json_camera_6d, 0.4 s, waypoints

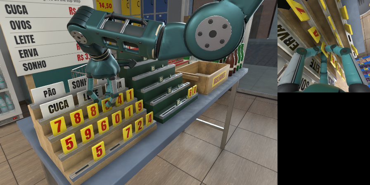R -107 30 533, -2 91 42, -22 41 -89, 7, tips 0 -12 150, 12 7 150, -9 5 150. Camera 354, -3 -92 -38
{"arm": {"position": [-0.107, 0.030, 0.533], "rotation": [0.975, 0.109, -0.192, -0.220, 0.410, -0.885], "gripper": 0.007, "thumb": [0.000, -0.012, 0.150], "index": [0.012, 0.007, 0.150], "middle": [-0.009, 0.005, 0.150]}}

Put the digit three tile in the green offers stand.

{"arm": {"position": [-0.107, 0.023, 0.530], "rotation": [0.975, 0.107, -0.192, -0.219, 0.411, -0.885], "gripper": 0.029, "thumb": [0.000, 0.014, 0.133], "index": [-0.024, -0.014, 0.119], "middle": [0.023, -0.013, 0.121]}}
